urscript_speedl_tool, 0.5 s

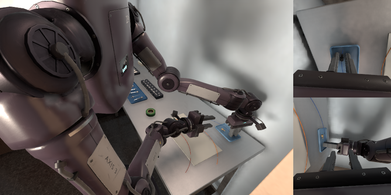R 282 479 469, 92 20 33, 13 -97 20, 33. L 431 590 487, -1 100 1, -98 0 -19, 17. Base. Camera 1407, -2 58 82, 100 3 0

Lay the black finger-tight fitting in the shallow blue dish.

speedl(in_tool([0.000, 0.000, 0.000, 0.00, 0.00, 0.00]), a=5) # right
rq_move(178) # right
speedl(in_tool([0.000, -0.001, -0.035, 0.00, 0.00, 0.00]), a=5) # left
rq_move(222) # left
set_base([0.000, 0.000, 0.000])
